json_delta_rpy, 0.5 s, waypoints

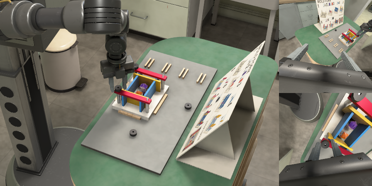R 392 -141 106, 0 0 -100, 83 56 0, 35. L 510 370 295, 43 -68 -59, -85 -53 0, 110. Base. Camera 821 -1314 1246, -21 70 -68, 96 28 -1

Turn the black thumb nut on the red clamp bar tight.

{"right": {"position": {"x": -0.1, "y": -0.2, "z": -0.3}, "rotation": {"roll": 0.2, "pitch": 0.3, "yaw": 58.7}}, "left": {"position": {"x": 0.1, "y": 0.0, "z": -0.1}}, "base": {"forward": 0.1, "left": 0.0, "turn_left": 0.0}}
